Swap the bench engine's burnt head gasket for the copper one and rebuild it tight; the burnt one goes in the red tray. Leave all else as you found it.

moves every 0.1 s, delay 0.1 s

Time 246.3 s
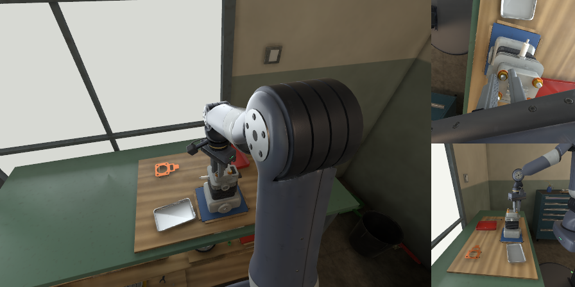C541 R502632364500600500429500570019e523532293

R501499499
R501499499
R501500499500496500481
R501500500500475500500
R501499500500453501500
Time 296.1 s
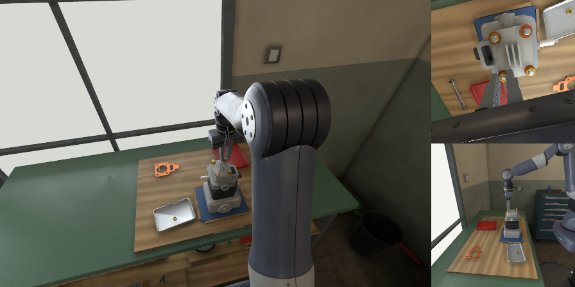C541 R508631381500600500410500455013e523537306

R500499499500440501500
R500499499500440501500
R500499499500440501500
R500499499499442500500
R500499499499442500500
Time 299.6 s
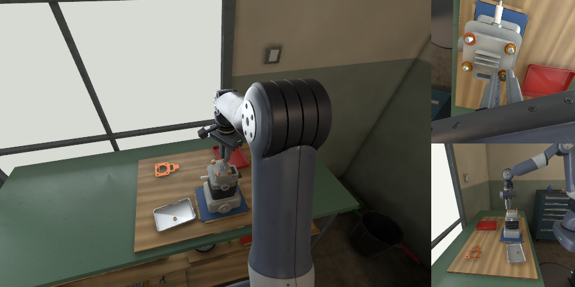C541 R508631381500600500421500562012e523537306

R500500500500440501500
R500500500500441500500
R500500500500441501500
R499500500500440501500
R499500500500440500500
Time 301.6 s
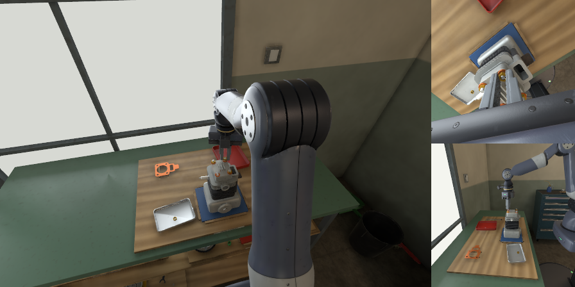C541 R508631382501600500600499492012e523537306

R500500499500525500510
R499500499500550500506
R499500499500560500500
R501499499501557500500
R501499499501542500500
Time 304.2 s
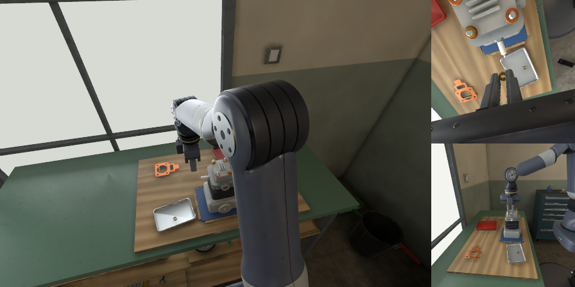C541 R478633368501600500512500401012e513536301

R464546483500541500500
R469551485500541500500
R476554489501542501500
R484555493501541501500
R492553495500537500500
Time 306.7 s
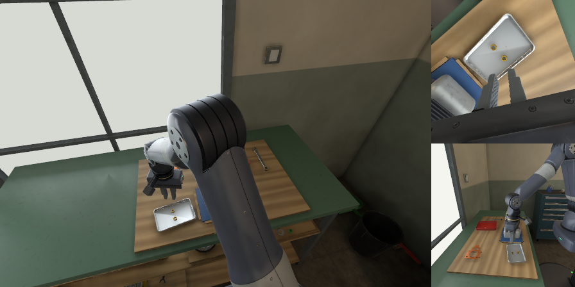C541 R458656359500600500401500513019e499544307

R535451504500543500500
R542459505500542500500
R549464507500543500500
R553474507500542499500
R557482508500543499500
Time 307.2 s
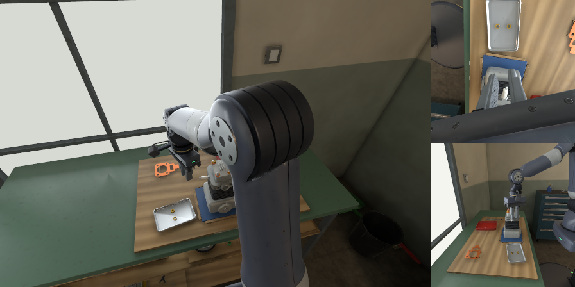C541 R478631362499600500441499581019e515534296

R557490507500541499500
R555495507500538499500
R547501506500534499500
R533510504500529500500
R518515502500520500500
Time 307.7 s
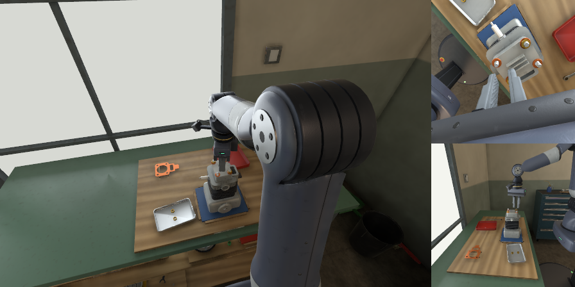C541 R509627366500600500518500598019e526531292

R508515501500509499500
R502510500
R500504500
hold
R500500499
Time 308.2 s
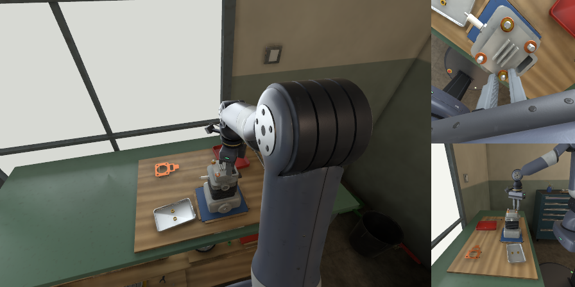C541 R512632367500600500531500595019e526532295

hold
R500499500500487500481
R500499500500463501500
R500500500500447501500
R500500499500442501500
R500500499500442501500
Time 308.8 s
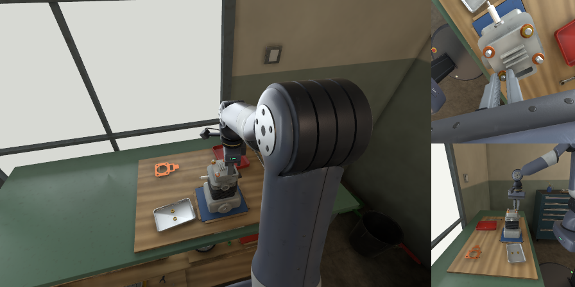C541 R512632367500600500473500596013e526532295

R500500500500442501500
R500500499500442500500
R500500499500441500500
R500500500500442501500
R500500500499443501500
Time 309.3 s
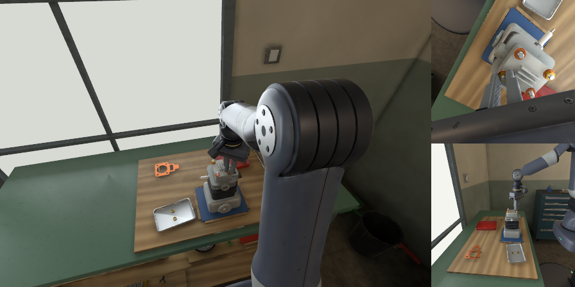C541 R512632367500600500404500530012e526532294

R500500500499443500500
R500500500500441501500
R500500499500442501500
R500500499500441501500
R500500499500443501500
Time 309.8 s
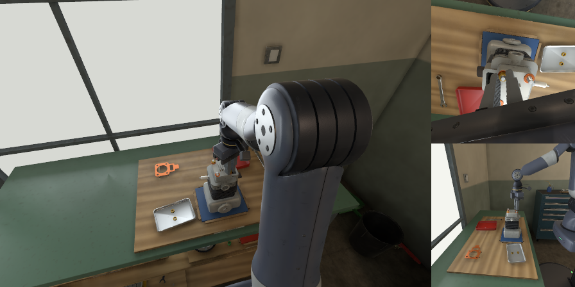C541 R512632367500600500430500428012e526532295

R500500499500442501500
R500500499500451500500
R500500499500466500500
R500500499499494500510
R500500499500530500506
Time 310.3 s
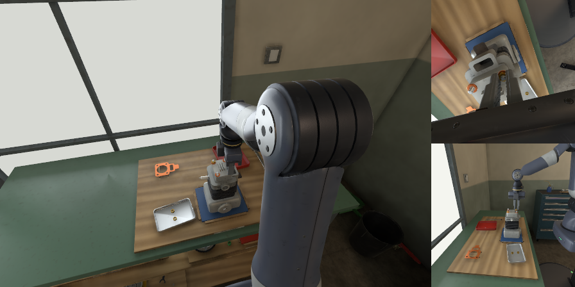C541 R512632367500600500516500401012e526532294

R500499500500552500500
R500498499500558500500
R500496500500560500500
R501494500500558500500
R501494500500559499500
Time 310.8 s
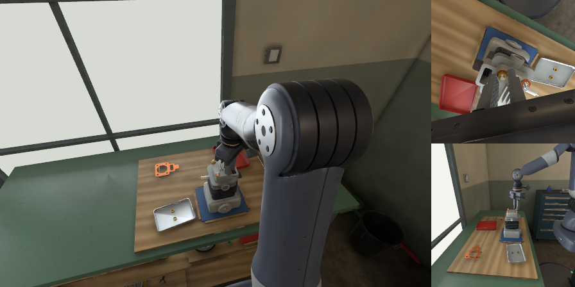C541 R512631367500600500427499431018e526532294

R501496499500560499500
R500498499500559500500
R500500499500559500500
R501500500500560499500
R501500500500559499500
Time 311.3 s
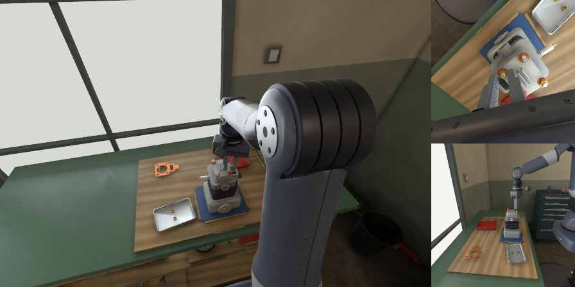C541 R512630367500600500407500536018e526531294

R500500499501559500500
R500500499501559500500
R501501500500560500500
R501504500500559499500
R500505499500559499500
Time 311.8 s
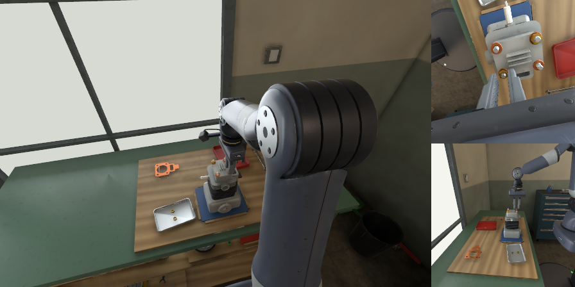C541 R512630367500600500481500598018e526531294

R500504499501560500500
R501503500501550500500
R501501500500533500500
R500500500500505500482
R500499499500470500500
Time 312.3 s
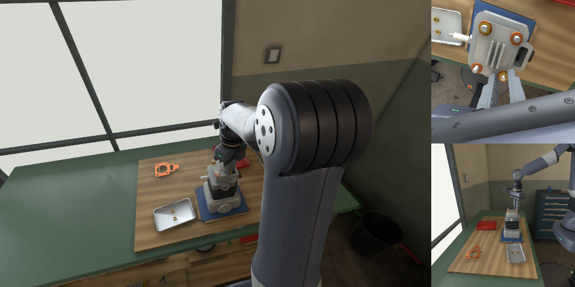C541 R512632367500600500569500572018e526532295

R500499499500448500500
R500499499500441500500
R500499499500441501500
R500499499499441501500
R500499499499441500500
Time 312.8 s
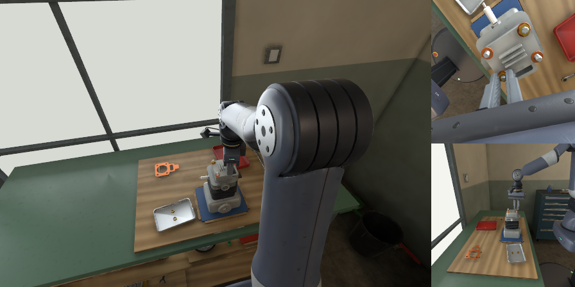C541 R512632367500600501490499599012e526532294

R500499499500441500500
R500499500500440501500
R500499500499441501500
R500499500499442501500
R500499500500441501500
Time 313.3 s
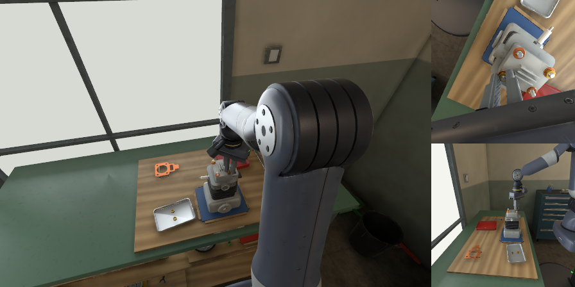C541 R512632367500600500403500522012e526532295

R500499500500441501500
R500499500500440501500
R500499500500441501500
R500499499500440501500
R500499499500441501500
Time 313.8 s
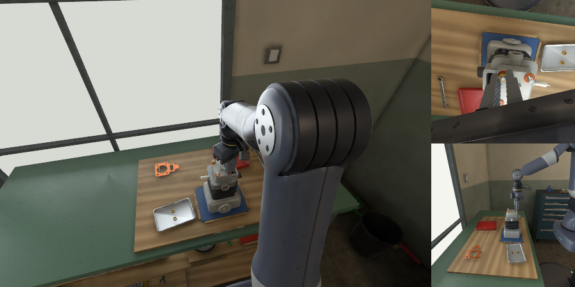C541 R512632367500600500429500430012e526532295

R500499499500442501500
R500499499500450501500
R500499499499465500500
R500499499499482500500
R500499499500493500500
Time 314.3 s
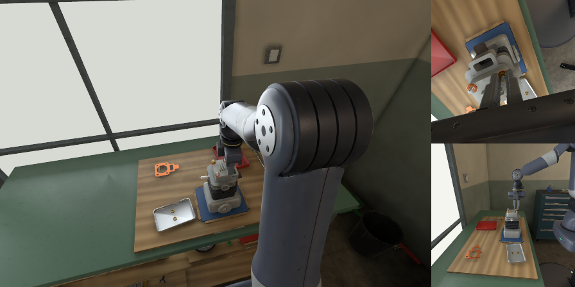C541 R512632367500600500516500401012e526532294

hold
hold
R500499499500525500510
R499499499500550500506
R500498499500558500500
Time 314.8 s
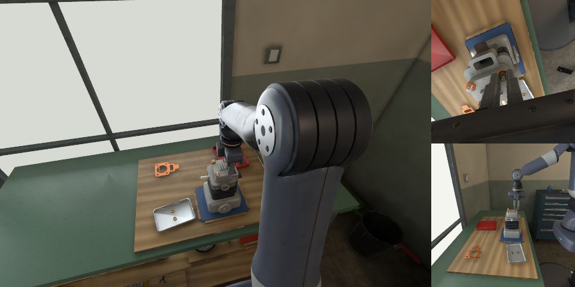C541 R512632367500600500497500400022e526532295

R501498500500560500500
R501496500500559500500
R500494499500559500500
R500495499500558499500
R501497500500560499500
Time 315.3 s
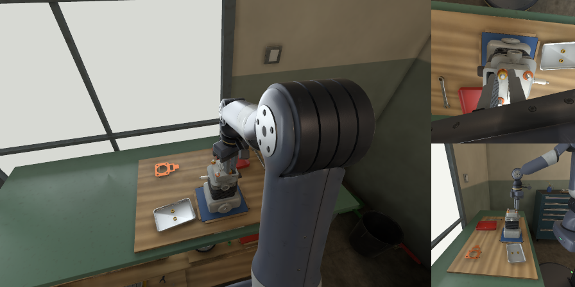C541 R512630367499600500414499449018e526532294

R501499500500560500500
R501499499501558500500
R500500499500560499500
R500500499500560499500
R501500500500558500500
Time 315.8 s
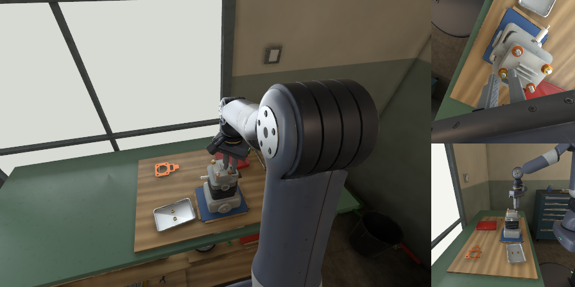C541 R512629367500600500417500556018e526531293

R501500500501559500500
R500503500501559499500
R500505499500559499500
R501505499500560500500
R501503500501558500500
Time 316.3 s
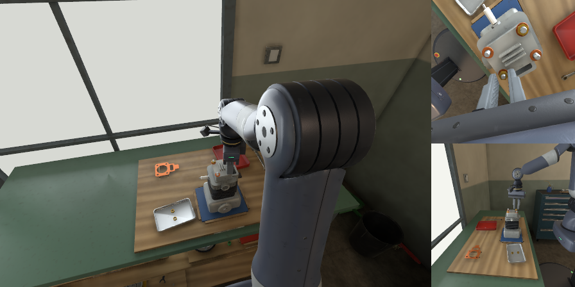C541 R512631367500600500525500597018e526532294

R501501500500543500500
R500500499500522500482
R500500499500488500500
R500499499500456500500
R500499499500443501500
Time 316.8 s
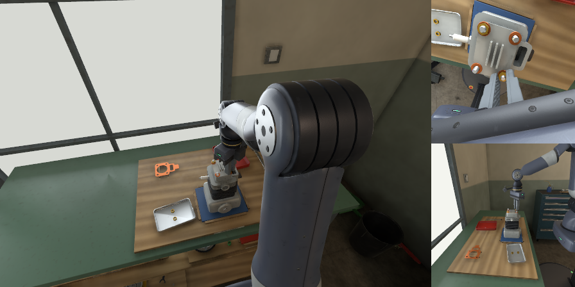C541 R512632367500600500554500584013e526532294

R500499499500441501500
R500499499500442500500
R500499499500442500500
R500499499499441501500
R500499499499440501500
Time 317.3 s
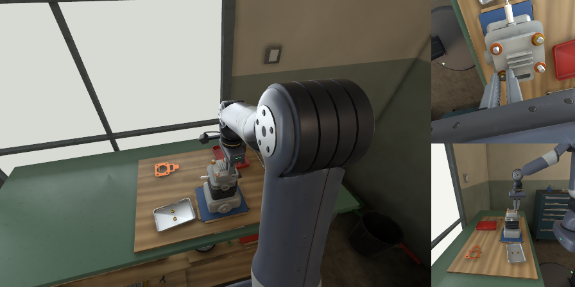C541 R512632367500600501458499591012e526532294

R500499499500441501500
R500499499500441500500
R500499499500440500500
R500499499499442501500
R500499499499440501500
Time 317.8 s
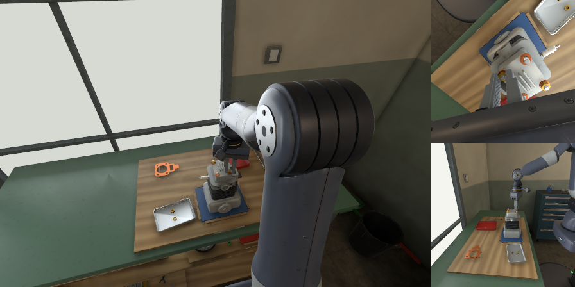C541 R512632367500600500400500502012e526532294

R500499499500441500500
R500499499500441501500
R500499499500441501500
R500499499500441501500
R500499499500443500500
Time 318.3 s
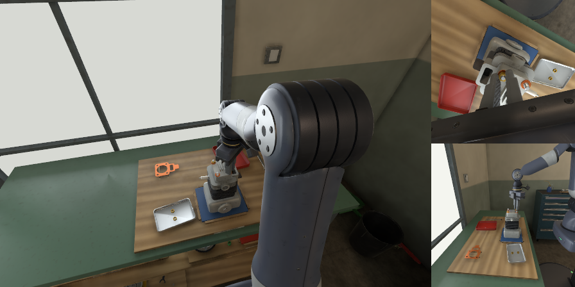C541 R512632367500600500455500410012e526532294

R500499499500457500500
R500499499499477500510
R500500499500513500506
R500499499500543500500
R500498499500556500500
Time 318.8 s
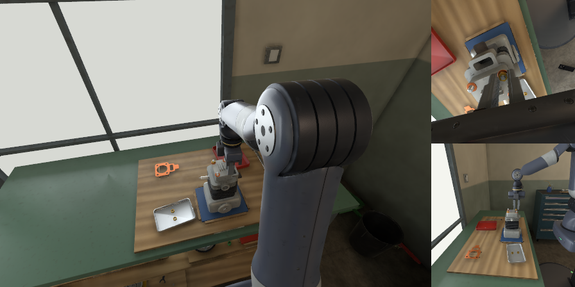C541 R512632367500600500497500400018e526532294

R501498500500560500500
R501496500500559500500
R501494500500559500500
R500495499500558499500
R500497499500559499500
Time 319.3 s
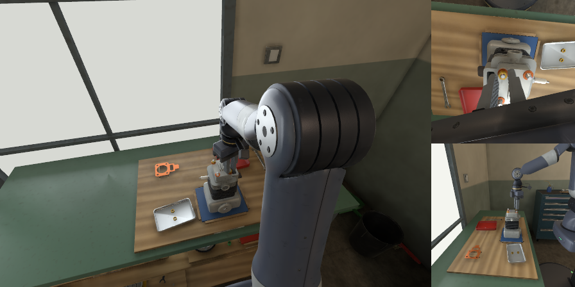C541 R512630367500600500414499450018e526531294

R500499500500560500500
R501499500501560500500
R501500499500558499500
R500500499500560500500
R500500500500559500500
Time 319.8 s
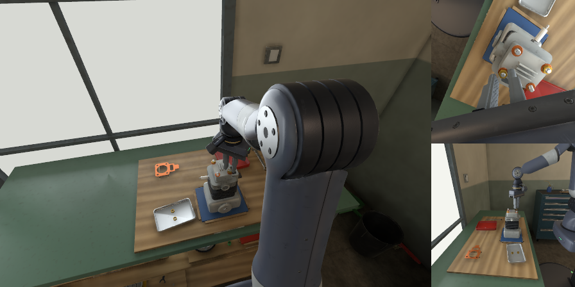C541 R512629367500600500424500565018e526531293

R501500500500558499500
R501503500500558499500
R501505499501560500500
R501505499501560500500
R500503499500557499500
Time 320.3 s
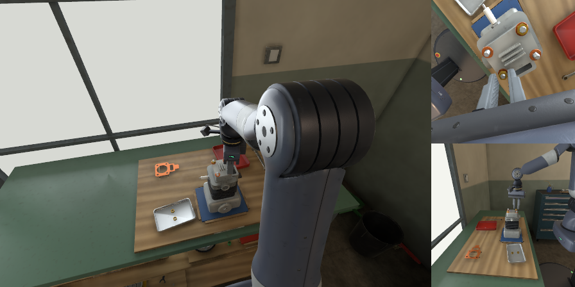C541 R512631367500600500514500599018e526532294

R500501500500542499500
R500500500501526500500
R501500499500513500500
R501499499500503500500
hold
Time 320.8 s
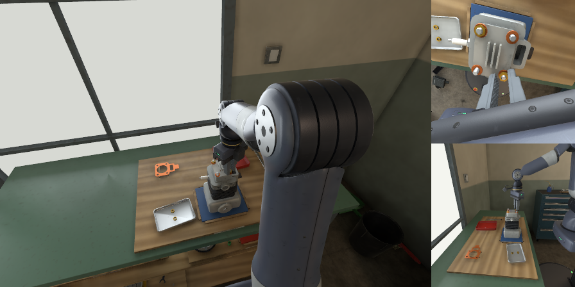C541 R512632367500600500574500568018e526532294

hold
R500500500500475500482
R500500500500450501500
R501500500500442501500
R501499499500440500500
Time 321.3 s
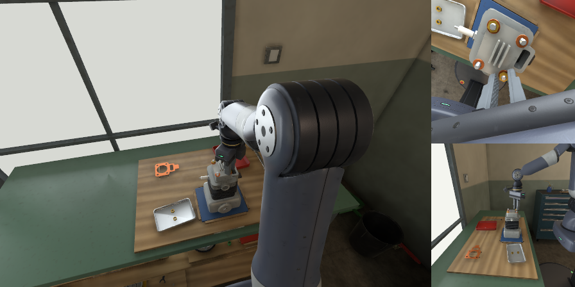C541 R512632367500600500533500594018e526532294

R500499499500442500500
R500499500499442501500
R501500499499442501500
R501500500500441500500
R500500500500440500500
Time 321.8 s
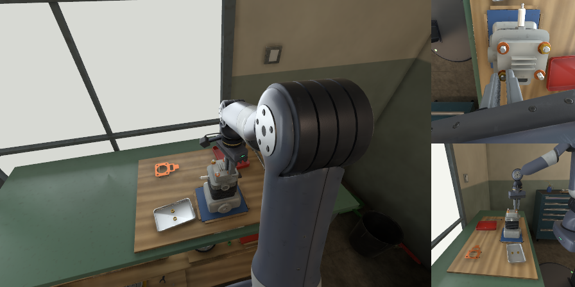C541 R512632367500600500439500579012e526532294

R500500500500440501500
R500500500500440501500
R500500500500441501500
R500500500500440501500
R500500500500441501500
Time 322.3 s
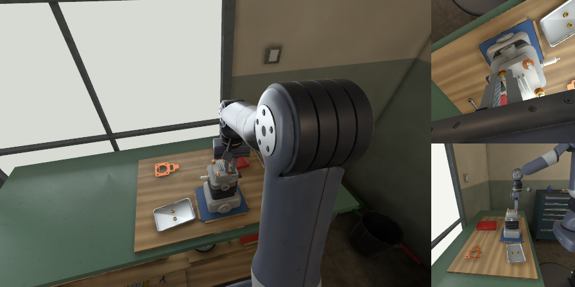C541 R512632367500600500405500468012e526532294

R500500500500440501500
R500500500500440501500
R500500499499440501500
R500500499499444500500
R500500499500459500500
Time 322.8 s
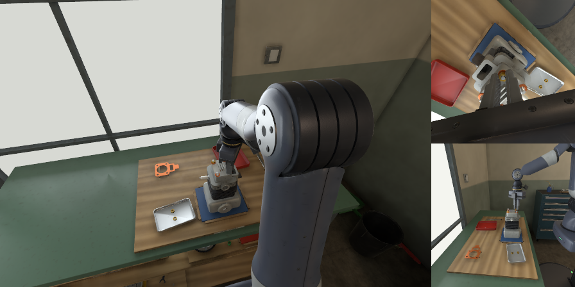C541 R512631367500600500478500402012e526532294

R499500499500479501510
R499500499500512500506
R500499499500543500500
R501498500500556500500
R501497500500559500500
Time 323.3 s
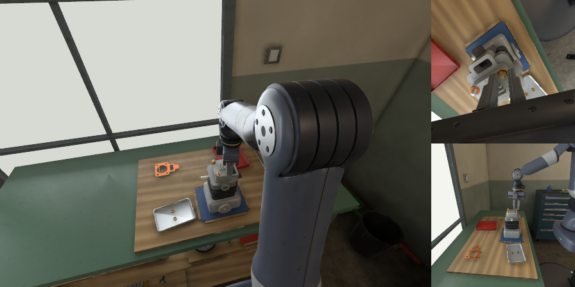C541 R512631367500600500475500403018e526532294

R501496500500560500500
R501494499500559500500
R500495499500559499500
R500497500500559499500
R500499500500559500500
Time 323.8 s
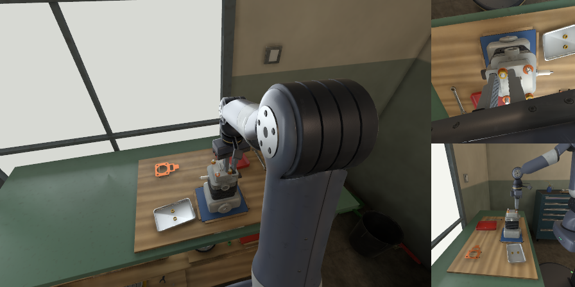C541 R512629367500600500402500481018e526531293

R501500499500559500500
R501500499500560500500
R501500499500558499500
R501500500500560499500
R500500500501559500500
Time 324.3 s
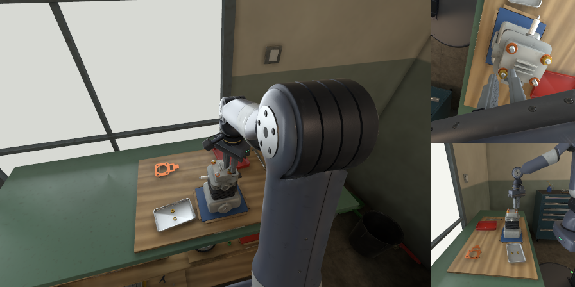C541 R512629367500600500432500573018e526531293

R500502499501559500500
R501505499500559500500
R501506500500559499500
R500504500500556499500
R500501499500542500500
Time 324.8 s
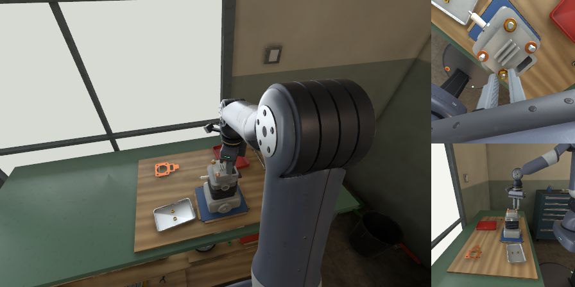C541 R512631367500600500537500593018e526532294

R501500499500522500482
R501499500501487500500
R500499500500456500500
R500499499500442501500
R500499499500441501500
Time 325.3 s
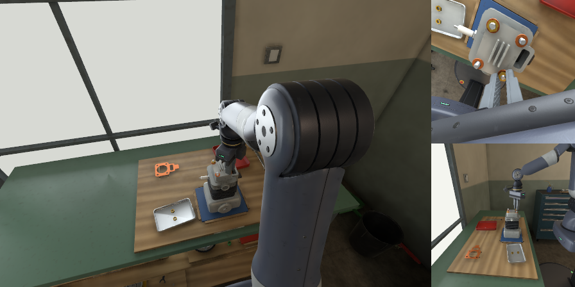C541 R512632367500600500534500594012e526532294

R500499499500441501500
R500499499500441500500
R500499499500442500500
R500499499499441501500
R500499499499441501500
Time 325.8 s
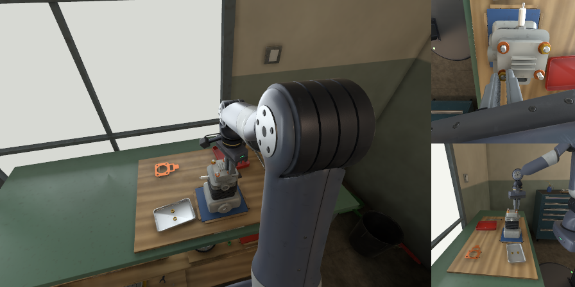C541 R512631367500600501438499578012e526532294

R500499499499441501500
R500499499500441500500
R500499499500441501500
R500499499499441501500
R500499499499441500500
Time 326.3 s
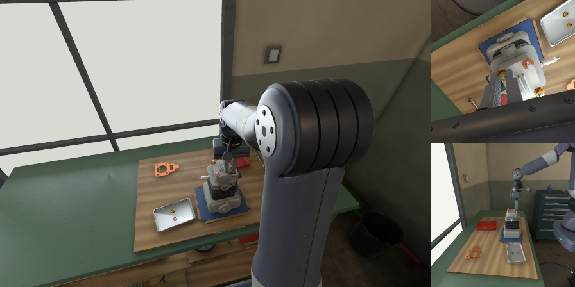C541 R512631367500600500406500467012e526532294

R500499499500442500500
R500499499500441501500
R500499499499441501500
R500499499499443501500
R500499499500457501500
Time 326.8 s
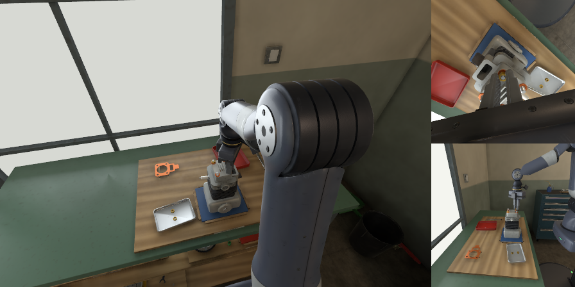C541 R512631367500600500476500403012e526532294

R500499499500474500500
R500499499500488500500
hold
hold
R500499499500525500510
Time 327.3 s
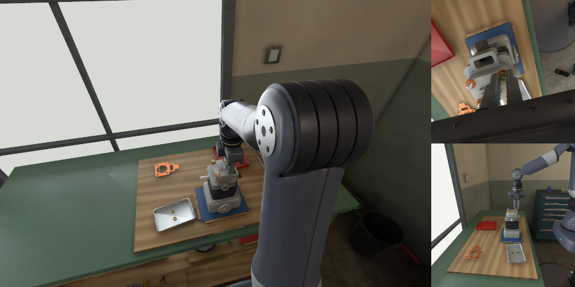C541 R512631367500600500522500402012e526532294

R500499499500550500506
R500498500500559500500
R501498500500558500500
R501496499500559500500
R501494499500559500500
